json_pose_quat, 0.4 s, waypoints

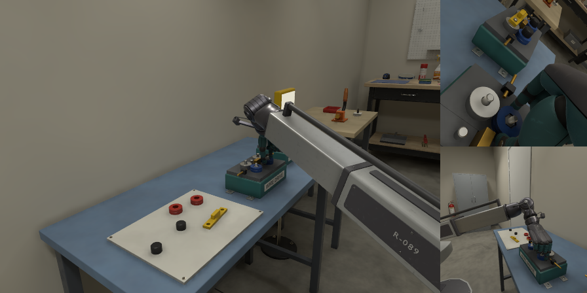R 809 -158 887, 0 0 -100, 39 -92 0, 15, tips 15 22 122, 15 71 123, 7 33 70, -8 29 64, -17 31 56. Base. Camera 53 509 1255, 81 -50 -31, -53 -85 -2
{"arm": {"position": [0.809, -0.158, 0.887], "rotation": [0.000, -0.980, -0.199, 0.000], "gripper": 0.015, "thumb": [0.015, 0.022, 0.122], "index": [0.015, 0.071, 0.123], "middle": [0.007, 0.033, 0.070], "ring": [-0.008, 0.029, 0.064], "little": [-0.017, 0.031, 0.056]}, "base": [0.000, 0.000, 0.000]}

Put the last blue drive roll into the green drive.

{"arm": {"position": [0.809, -0.158, 0.888], "rotation": [-0.001, -0.980, -0.199, -0.002], "gripper": 0.016, "thumb": [0.015, 0.021, 0.122], "index": [0.015, 0.072, 0.123], "middle": [0.007, 0.032, 0.070], "ring": [-0.009, 0.029, 0.064], "little": [-0.017, 0.031, 0.057]}, "base": [-0.001, 0.000, 0.000]}
